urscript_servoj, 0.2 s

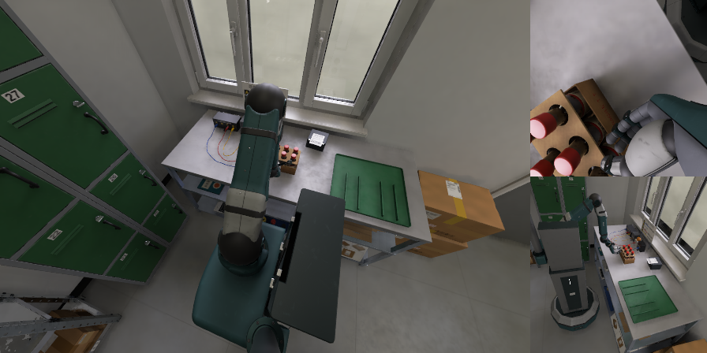R joints 85 46 128 -34 171, 100 -522 853, 18 -96 -23, -14 20 -97, 14, tips 15 33 124, 24 63 126, 7 62 126. Torso joints 664. Base. Head -72 54. Camera -37 103 1606, 18 -55 -81, -95 -32 0
servoj([1.4768, 0.7950, 2.2332, -0.5859, 2.9846])
rq_move(216)
set_thumb([0.015, 0.033, 0.124])
set_index([0.024, 0.063, 0.126])
set_middle([0.007, 0.062, 0.126])
set_torso([0.664])
set_base([0.000, 0.000, 0.0000])
set_head([-1.2485, 0.9494])

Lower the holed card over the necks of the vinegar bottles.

servoj([1.4821, 0.6557, 2.2809, -0.4062, 2.9614])
rq_move(219)
set_index([0.024, 0.062, 0.126])
set_middle([0.007, 0.062, 0.125])
set_base([0.000, 0.000, -0.0001])
